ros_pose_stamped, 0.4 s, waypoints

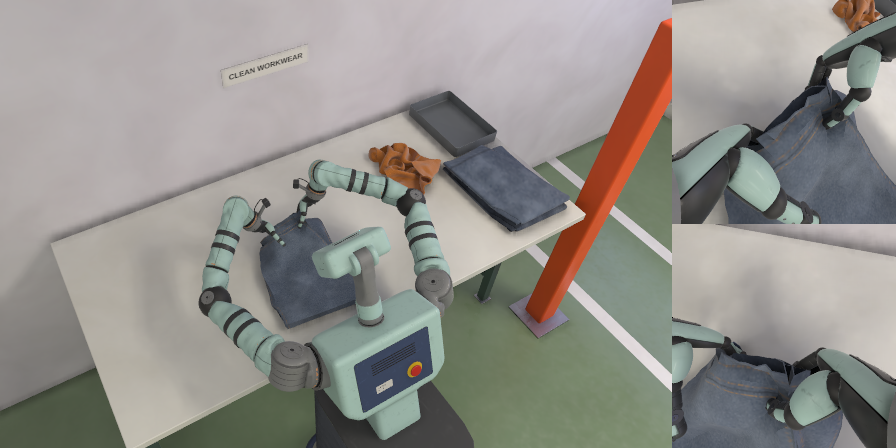R 604 -46 101, -50 55 -67, 73 -14 -67, 19, tips 15 31 103, 17 72 108, 3 52 107. L 582 28 83, -75 -42 -51, -65 32 69, 74, tips 13 4 104, 17 -79 106, 3 -87 105. Base. Camera -530 550 1554, 56 -36 -75, -52 -86 3
right_pose: {position: {x: 0.6037, y: -0.0456, z: 0.1010}, orientation: {x: -0.753, y: -0.516, z: 0.059, w: 0.403}}
right_gripper: {position: 0.0190}
right_thumb: {thumb_x: 0.0149, thumb_y: 0.0305, thumb_z: 0.1026}
right_index: {index_x: 0.0174, index_y: 0.0723, index_z: 0.1082}
right_middle: {middle_x: 0.0027, middle_y: 0.0519, middle_z: 0.1073}
left_pose: {position: {x: 0.5822, y: 0.0277, z: 0.0826}, orientation: {x: 0.573, y: -0.653, z: -0.104, w: 0.484}}
left_gripper: {position: 0.0744}
left_thumb: {thumb_x: 0.0126, thumb_y: 0.0041, thumb_z: 0.1043}
left_index: {index_x: 0.0174, index_y: -0.0788, index_z: 0.1064}
left_middle: {middle_x: 0.0032, middle_y: -0.0870, middle_z: 0.1051}
base: {forward: 0.0000, left: 0.0000, turn_left: 0.000}

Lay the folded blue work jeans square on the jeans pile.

right_pose: {position: {x: 0.6040, y: -0.0460, z: 0.1016}, orientation: {x: -0.754, y: -0.516, z: 0.059, w: 0.404}}
right_gripper: {position: 0.0036}
right_thumb: {thumb_x: 0.0141, thumb_y: 0.0404, thumb_z: 0.0989}
right_index: {index_x: 0.0176, index_y: 0.0735, index_z: 0.1076}
right_middle: {middle_x: 0.0037, middle_y: 0.0403, middle_z: 0.1022}
left_pose: {position: {x: 0.5850, y: 0.0293, z: 0.0837}, orientation: {x: 0.586, y: -0.647, z: -0.103, w: 0.476}}
left_gripper: {position: 0.0601}
left_thumb: {thumb_x: 0.0127, thumb_y: -0.0057, thumb_z: 0.1044}
left_index: {index_x: 0.0174, index_y: -0.0751, index_z: 0.1054}
left_middle: {middle_x: 0.0032, middle_y: -0.0798, middle_z: 0.1051}
base: {forward: 0.0001, left: 0.0000, turn_left: 0.000}
